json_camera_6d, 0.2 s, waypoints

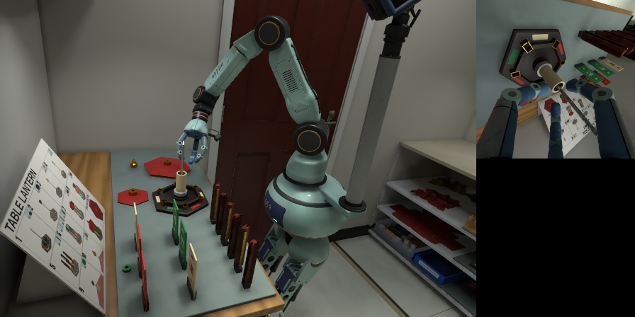R -175 1 1090, -19 94 -27, 2 -28 -96, 35, tips 0 -21 146, 24 14 147, -25 14 147. Base. Camera 626, 13 -91 -40
{"arm": {"position": [-0.175, 0.001, 1.090], "rotation": [0.983, 0.182, -0.036, 0.015, -0.275, -0.961], "gripper": 0.035, "thumb": [0.000, -0.021, 0.146], "index": [0.024, 0.014, 0.147], "middle": [-0.025, 0.014, 0.147]}, "base": [0.000, 0.000, 0.000]}

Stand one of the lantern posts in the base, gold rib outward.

{"arm": {"position": [-0.127, 0.000, 1.089], "rotation": [0.988, 0.149, 0.040, 0.064, -0.158, -0.985], "gripper": 0.029, "thumb": [0.000, -0.022, 0.147], "index": [0.019, 0.011, 0.147], "middle": [-0.020, 0.011, 0.147]}, "base": [0.000, 0.000, 0.000]}
